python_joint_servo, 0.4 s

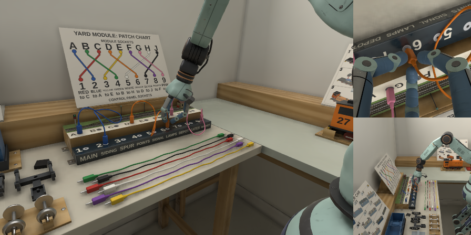R joints 12 36 97 34 33 -86, 552 -52 74, 23 23 -95, 65 69 33, 17, tips 0 -16 146, 14 9 146, -14 8 146. Torso joints 271. Base. Camera -39 349 326, 76 -56 -33, -58 -81 4
arm.servo_j([0.210, 0.632, 1.698, 0.594, 0.570, -1.506])
arm.gripper.move(0.017)
arm.move_thumb(0.000, -0.016, 0.146)
arm.move_index(0.014, 0.009, 0.146)
arm.move_middle(-0.014, 0.008, 0.146)
torso.move(0.271)
base.move(0.000, 0.000, 0.000)

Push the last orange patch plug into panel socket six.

arm.servo_j([0.101, 0.681, 1.511, 0.068, 0.782, -0.953])
arm.gripper.move(0.009)
arm.move_thumb(0.000, -0.012, 0.146)
arm.move_index(0.011, 0.007, 0.146)
arm.move_middle(-0.010, 0.006, 0.146)
